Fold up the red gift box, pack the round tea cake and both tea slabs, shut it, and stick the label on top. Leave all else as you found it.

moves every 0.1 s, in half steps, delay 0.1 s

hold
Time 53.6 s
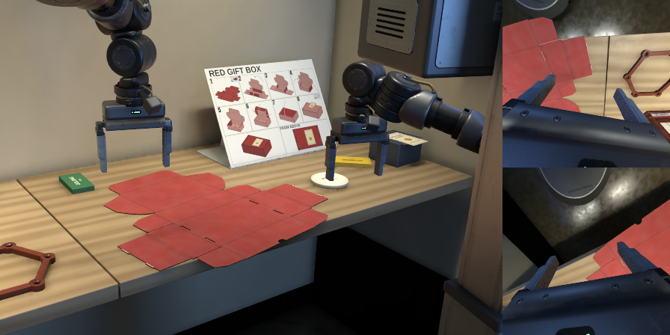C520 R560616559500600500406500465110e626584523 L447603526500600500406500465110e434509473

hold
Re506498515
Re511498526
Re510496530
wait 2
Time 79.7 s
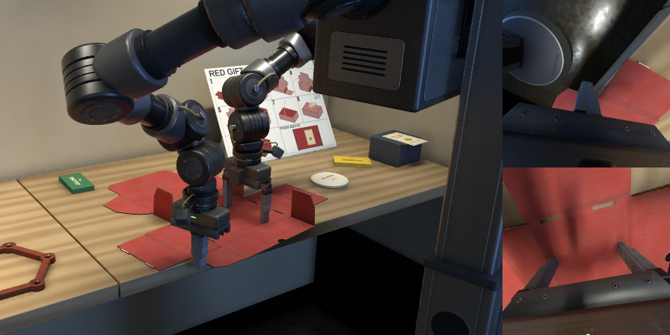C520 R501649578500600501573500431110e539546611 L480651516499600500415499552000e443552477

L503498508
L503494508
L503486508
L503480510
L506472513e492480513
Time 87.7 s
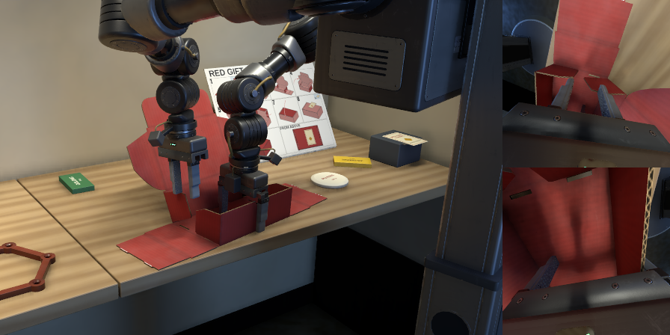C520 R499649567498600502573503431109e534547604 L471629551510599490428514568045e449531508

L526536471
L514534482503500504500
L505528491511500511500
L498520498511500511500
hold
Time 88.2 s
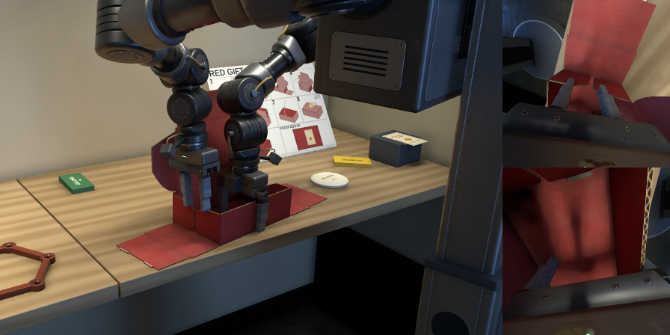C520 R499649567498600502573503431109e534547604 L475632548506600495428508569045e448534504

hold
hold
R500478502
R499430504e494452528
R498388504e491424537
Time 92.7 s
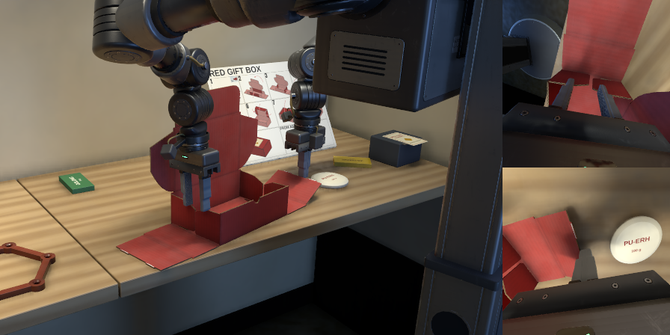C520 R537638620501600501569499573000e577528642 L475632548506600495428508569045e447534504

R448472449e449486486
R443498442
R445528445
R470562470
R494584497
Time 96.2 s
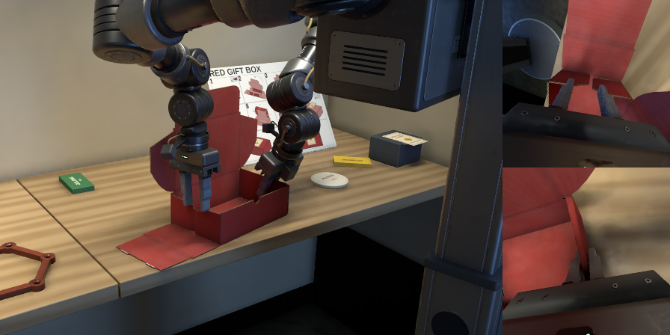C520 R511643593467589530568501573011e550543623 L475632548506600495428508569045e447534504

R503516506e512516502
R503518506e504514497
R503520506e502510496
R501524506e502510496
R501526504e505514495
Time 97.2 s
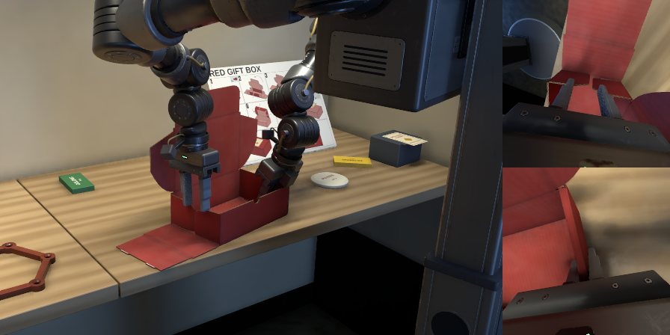C520 R512646593468590529568501573010e552545623 L475632548506600495428508569045e447534504

hold
hold
hold
hold
hold
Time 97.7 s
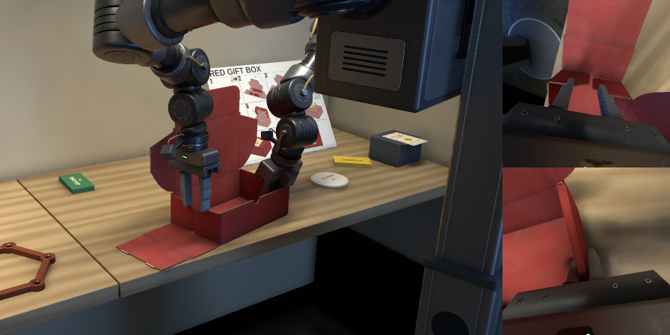C520 R512647593470591527568501573009e552545623 L475632548506600495428508569045e447534504

R499532508505502505503
R499534508
hold
R497532510
hold
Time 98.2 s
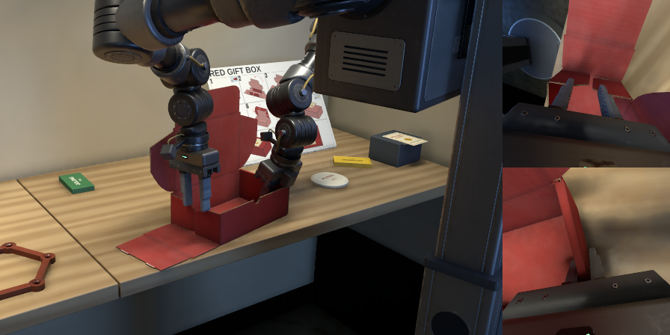C520 R512647592471592526568501573012e552545623 L475632547506600495428508569045e447534504

hold
R495512511511500509503 L491490493505502507500
R493498511 L483466488510506513493
R493496511 L471464478511528511500
R493498507 L464482469505552505485
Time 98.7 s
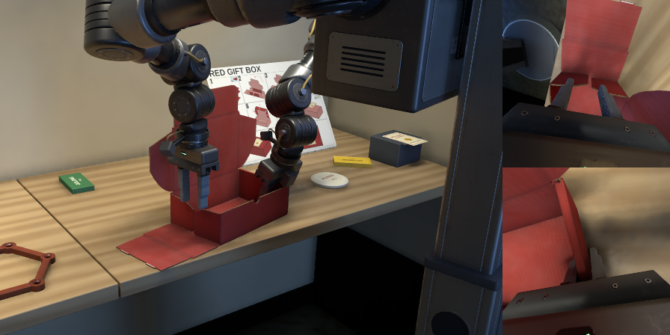C520 R512647593470591528568500573015e552545624 L472628545500600500432500573042e444531500

L457502458500568502500e473474462
R500502502504500502484 L455510456500572500493e476478465
L453514456500572500500
L453514456500572500493
L453514456500572500500
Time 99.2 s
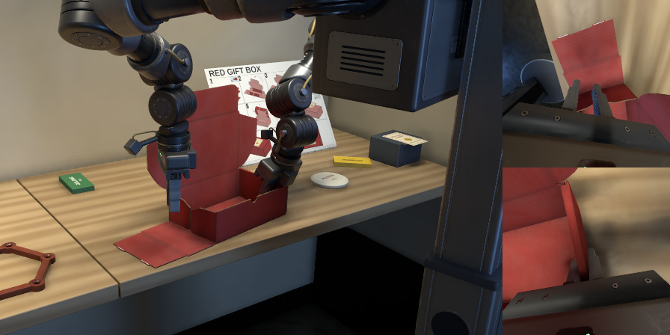C520 R512646593469591529568500573009e552546623 L462629535500600500484500599017e438526490

L453514458500570500493
L453514458500572500500
L453514458500572500496
L455516458500572500500e485498458
L457520460500570500495e489504462
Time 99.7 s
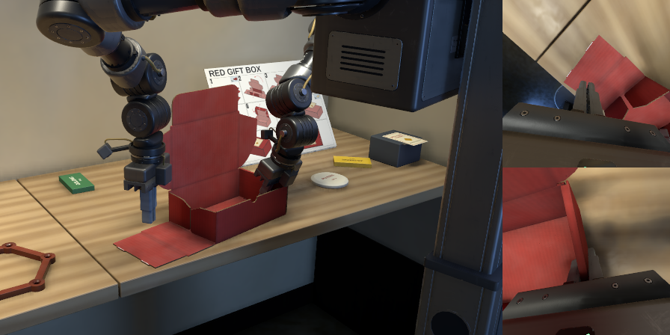C520 R512646593469591529568500573009e552546623 L450632525500600500542500591003e433523481

L460532463500558500500e493518463
L462546469500542500500e498536466
L469568474500524500500e506554472
L476578483
L491566495
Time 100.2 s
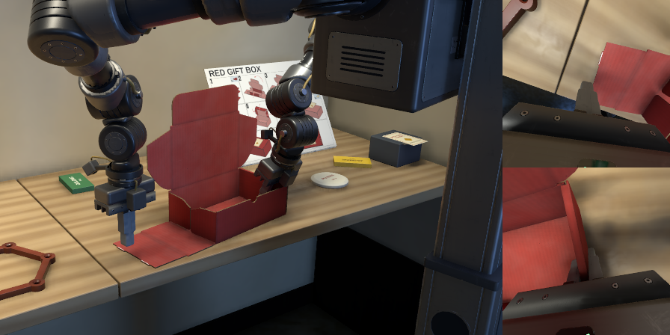C520 R512646593469590529568500573009e552546623 L442645518501600500568499573000e434532474

L501542506
L510518513
L511510511
L512506514
R500504502502500502500 L512506514
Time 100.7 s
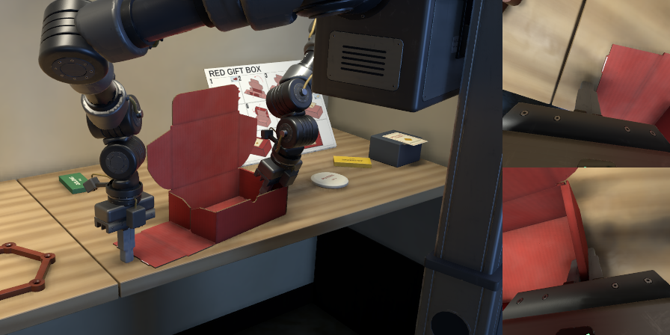C520 R512646593469590529568500573009e552546623 L443650519500600500568500573000e435536476

L512506514
L514506516
L514502516
L511498511
L505492507
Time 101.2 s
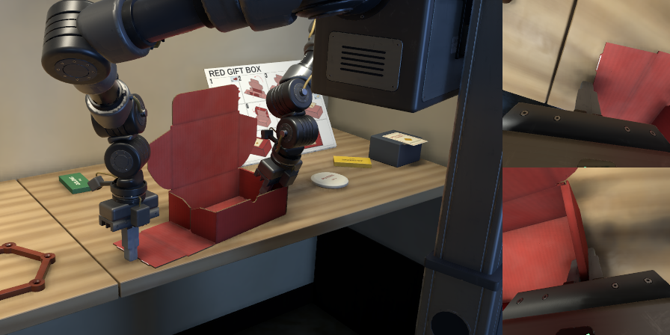C520 R512646594469590529568500573009e552546623 L445650521500600500568500573000e436537478

L503486504
L503480504
L505478505
L505484505
L505492505
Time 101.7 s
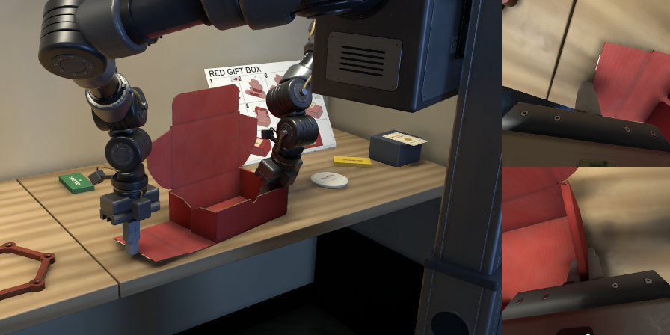C520 R512646594469590529568500573009e552546623 L445646521500600500568500573000e435534478

hold
hold
L507482509
L512466516
L521452525
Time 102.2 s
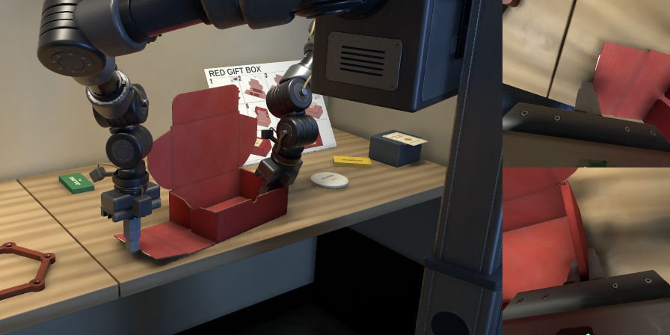C520 R512646594469590529568500573009e552546623 L446643522500600500568500573000e435532478

L530450532
L539456543
L546468550
L553496559
R494504497 L553526557e529522560
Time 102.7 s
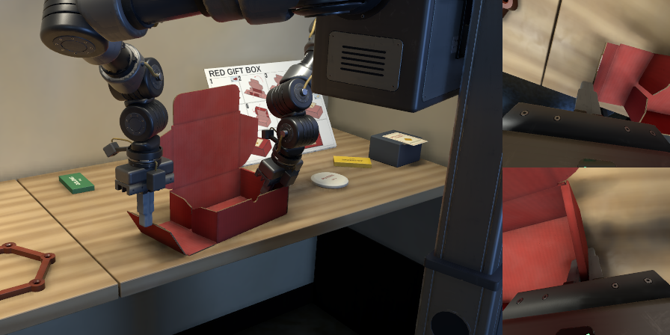C520 R512646594469590530568499573009e552546623 L454634531500600500568500573000e436528485

L528562532
L503582504
L493572491
L493568491
R489504505500500498500 L491500507500500498510
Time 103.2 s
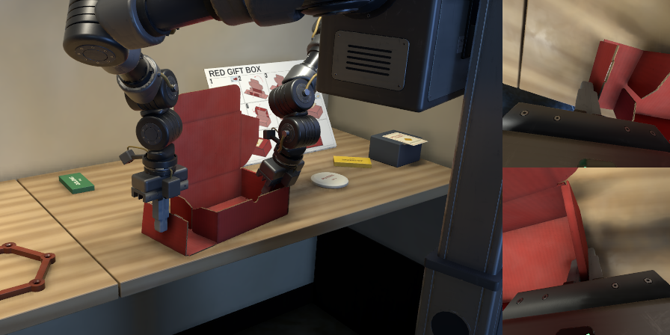C520 R513646593469590529568500573009e552546623 L458647533501600500568499573000e441537490

L492448519502500500505
hold
hold
hold
hold
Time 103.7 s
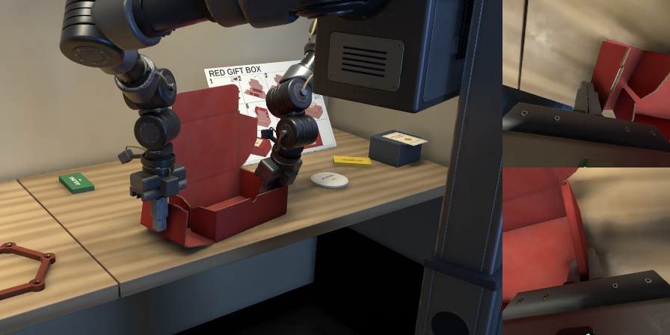C520 R512646594469590530569500573009e552546623 L457640536500600501568499573000e439533490

L494508501
L492514503498502500500
L491520505
L495520507
L499512508
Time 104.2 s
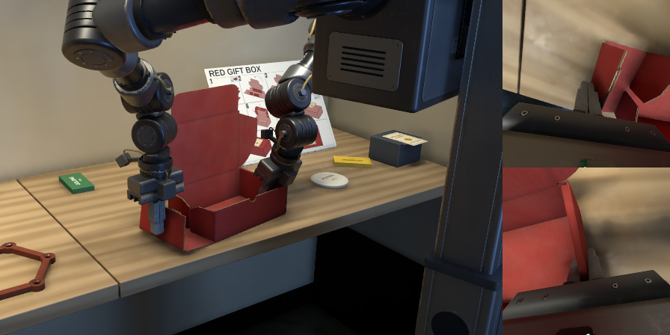C520 R512646594469590530569500572009e552546623 L455643536501600500569499572000e440535491

L503500510
L504484513
L508472517502500502500
L513458522505500505500
L517456522509500507500
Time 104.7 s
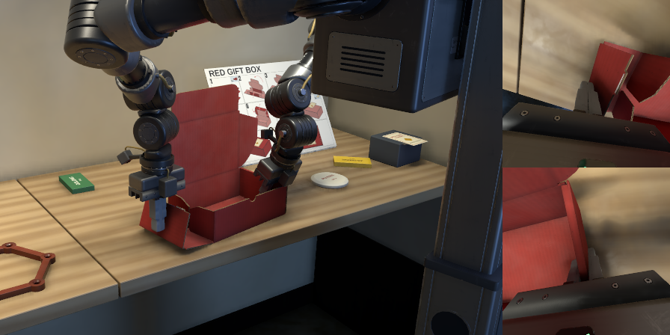C520 R512646594470590530569499572009e552546623 L456639539499600501569500572000e440532493

L512468518
L505486509504500502500
hold
hold
L516482518505500505500
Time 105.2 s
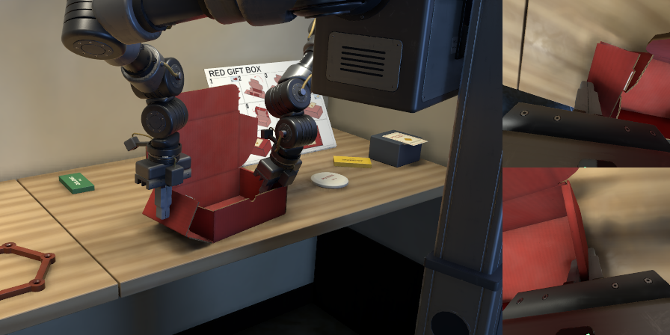C520 R512646594470590530569499572009e552546623 L458635540496600504569500572000e440530493

L530464532513502512500
L543450546518502516500e510472532
L542452548522502521510
L542460548523500523500
L539470543523500525529
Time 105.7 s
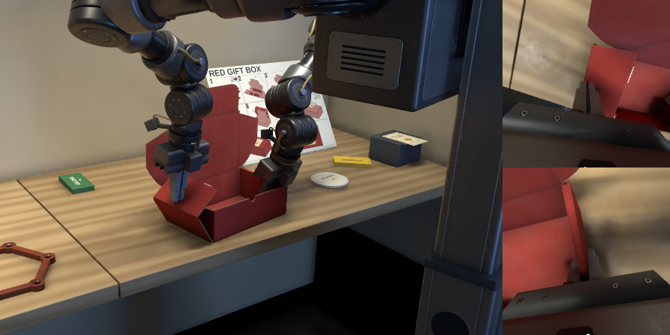C520 R512646594469590530569500572009e552546623 L466626549482597518570500572010e442526500

L528484532520500521500
L516494520514500516531
L509502511513500512500
L507504511511500509534
L507516509507500507500
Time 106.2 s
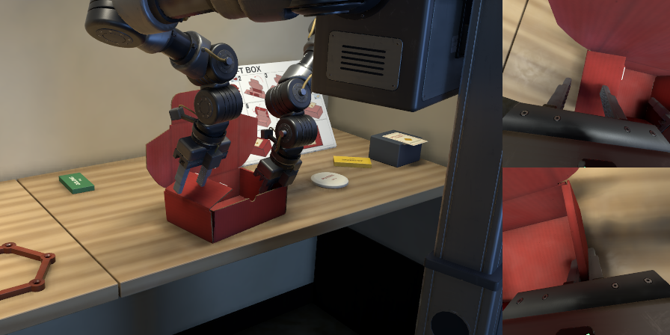C520 R512646594469590530569499572009e552546623 L471624555470591530570500572069e447528506

L509530509504500502509
L509546509
L507556507500502500474
L504560502
L500556498498500500468
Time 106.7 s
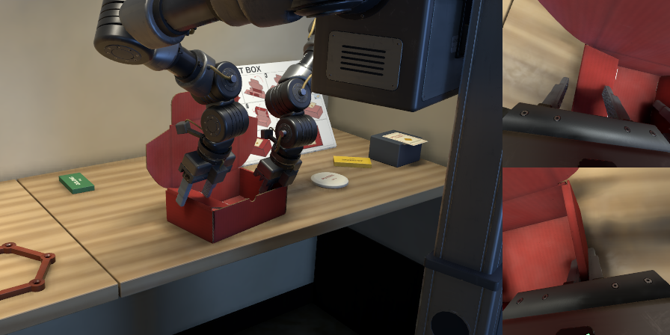C520 R512646594469590530569499572009e552546623 L472634557469590531570500571054e450536506

L497548496e508526497
L493540493500500500468
L491530491
L493526493
L497522496
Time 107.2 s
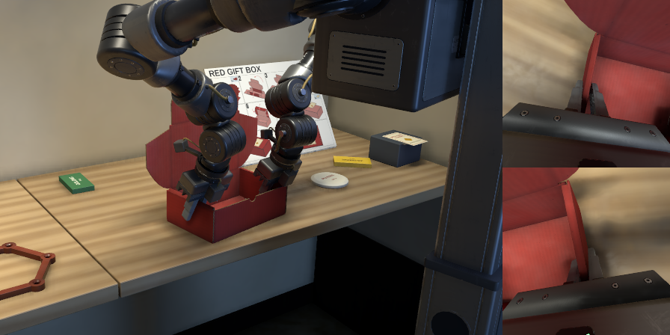C520 R512646594469590530569499572009e552546623 L471641555468589532570500572012e450540504

L498520498498500498495
hold
L500516500
L500520500
L500524500
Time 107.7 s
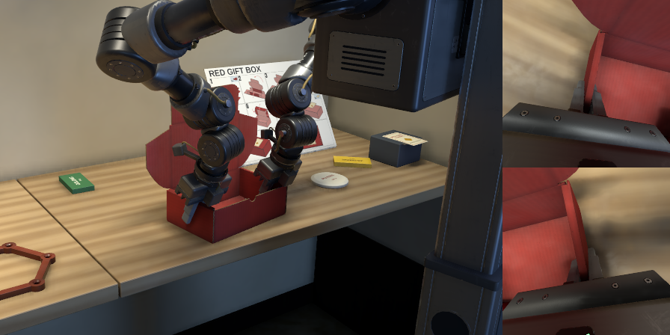C520 R512646594469590530569500572009e552546623 L470643554468589531570500572009e450541504

L502526500
L502530500e505526489
L502532502e504530484
L502534500e504532482
L502536500e507528489
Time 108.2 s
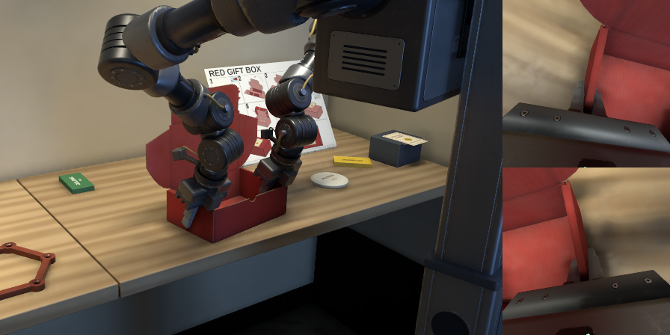C520 R512646594469590530569500572009e552546623 L470646554469590530570500572009e451544502

L500534502
L500532502
hold
hold
R498502500500498500510 L500516502506500503506
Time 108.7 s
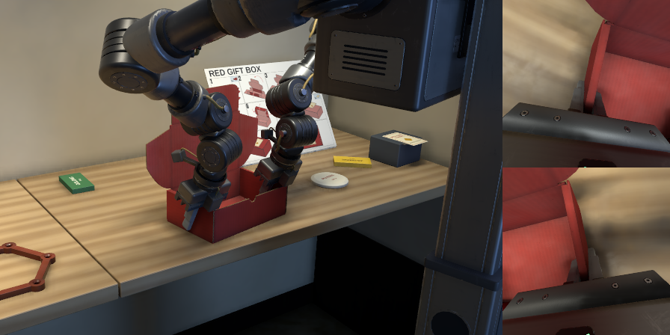C520 R512646594469590530569500572009e552546623 L471647554470591529570500572010e451545502

R498500500500498500515 L500506502505500505514
L500494500
R500492500 L502478498
R507458495496500498500 L511448491505500505500
R516420486495500495500 L523418481
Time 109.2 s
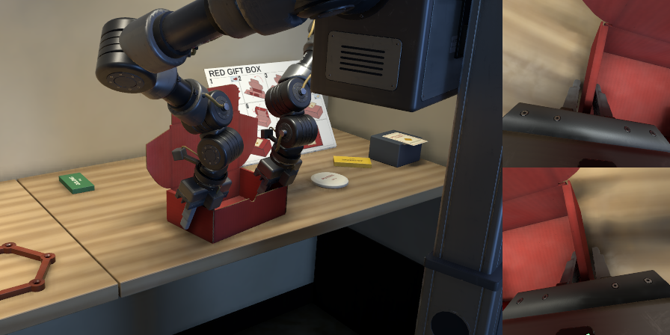C520 R512644594470591529569500573024e552544624 L472643553469590530570500572024e450544501

R521394480493502493500e478432515 L528398473e486448516
R526394487493500493522 L522398469
R541424525495494493500 L488422454
R564460569497486494540 L448450435
R576484596497482496531 L421470423
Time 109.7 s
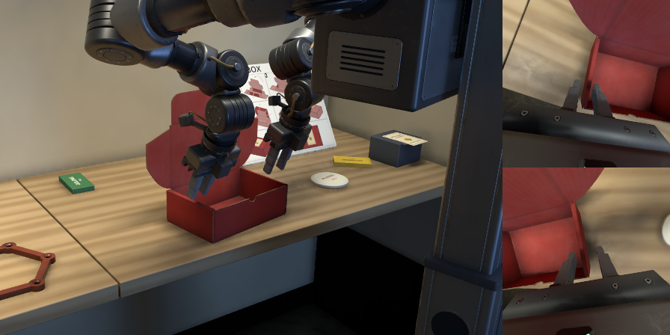C520 R521624596473594523566500575052e557531633 L472623544469590531570499571024e443532498

R578488603496480498536 L417472423
R578488601496480498500e679468565 L419472421
R580488599498480498500e674464546 L420472419
R580486601498480498500 L418472419
R578488601498480498500 L423474426e473466364
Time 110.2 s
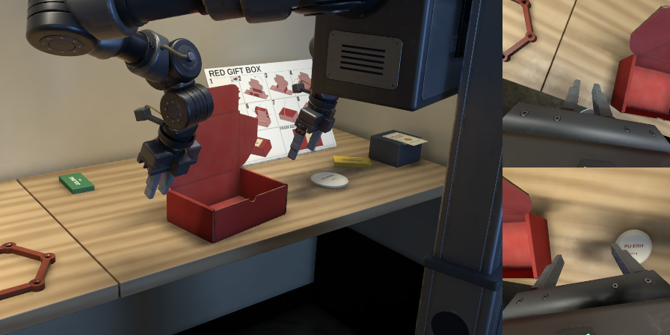C520 R539622621473595517553500585088e598523647 L452616525468590531570500572024e430525467

R578488603498478498500 L448482449
R576490600498478498500
R576494602499478496500 L498500498
R576502602499478496500
R573514604499476496500
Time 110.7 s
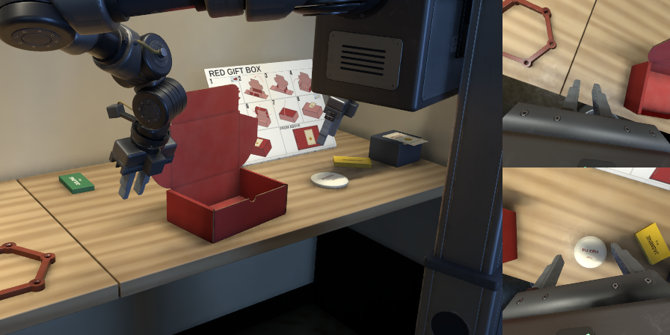C520 R558620645473596510537500593088e627517645 L446614519469590531570500571024e429521455

R572522602499474496500e542492489
R572526602499472496500e521494495
R572528604501470494500
R572530604501470494500
R566530597501474496500
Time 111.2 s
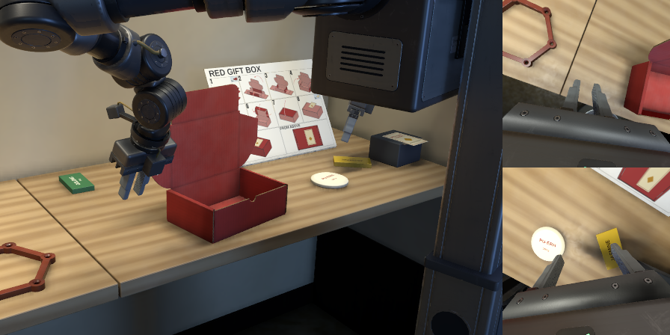C520 R575626670475597503515500599088e632516644 L445614518469590531570500572024e429522455

R544520564500482498500
R519508527500492498500
hold
hold
hold
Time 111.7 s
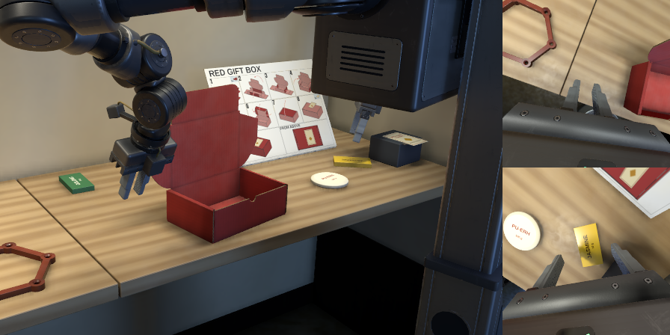C520 R580628678477597501507501600088e630518645 L445614518469590531570500572024e429522455

hold
hold
R502500500 L502498500
R502498498 L504496499
hold
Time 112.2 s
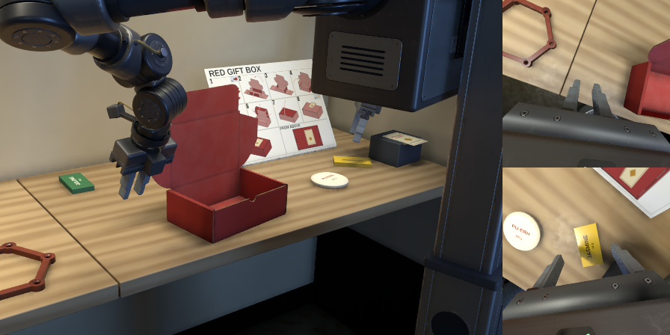C520 R581628678477597501507501600088e630518645 L446613518469590531570500571024e429521456

hold
hold
R502528500
R502556502
R504574501
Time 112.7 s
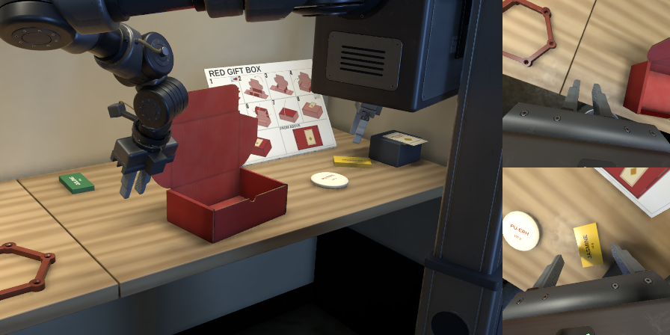C520 R581633678477597501507501600088e628520645 L446613518469590531570500571024e429521456

R502568502
R502560500
R500550500
R500538500
R500526500
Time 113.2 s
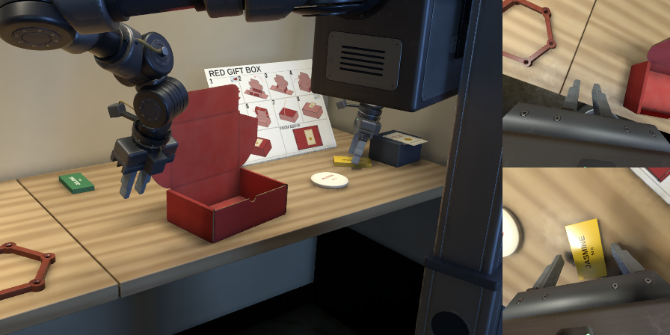C520 R581647678477597501507501600088e621530644 L446613518469590531570500571024e429521456

R500514500
hold
hold
R500498500500500500465
hold
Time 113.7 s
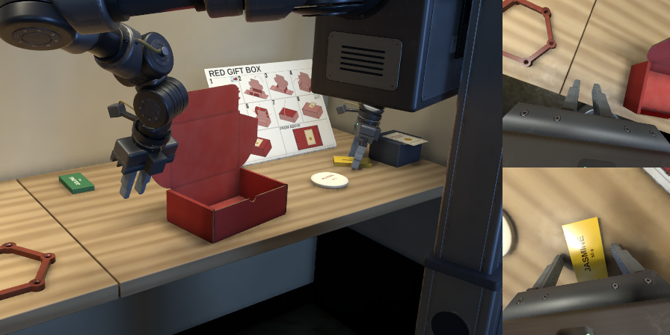C520 R581649678477597501507501600088e620531644 L446613518469590531570500571024e429521456

R500500500
hold
hold
hold
hold
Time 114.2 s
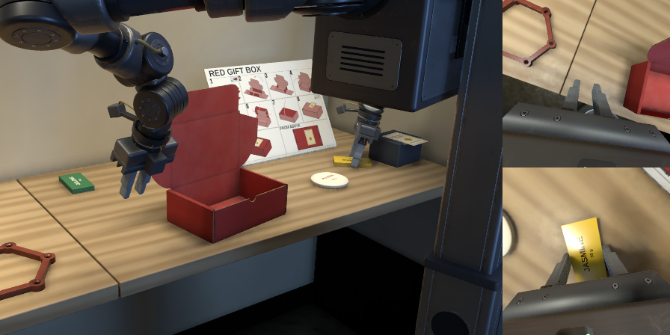C520 R581649678477597501507501600057e620531644 L446613518469590531570500571024e429521456

R500500500500500500494
hold
hold
hold
hold
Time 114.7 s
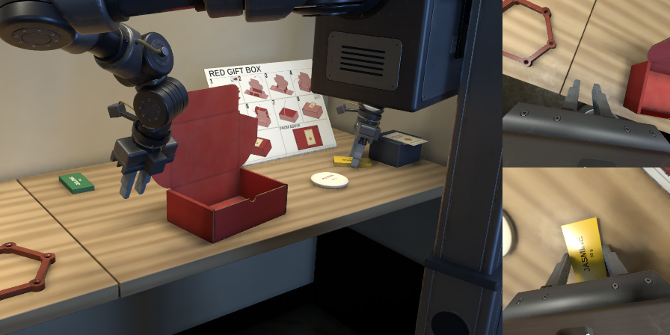C520 R581649678477597501507501600057e620531644 L446613518469590531570500571024e429521456

hold
R500482500
R500462500
R500430500
R498408498
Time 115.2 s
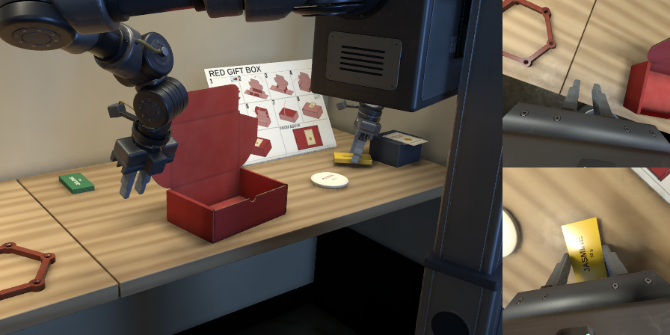C520 R581642679477597501507500600057e624527645 L446613519469590531570500572024e429521456

R500394498e546430500 L500500498
R495398491500502500500
R471426462500510500500
R441458426498520500500
R420478399498526500500
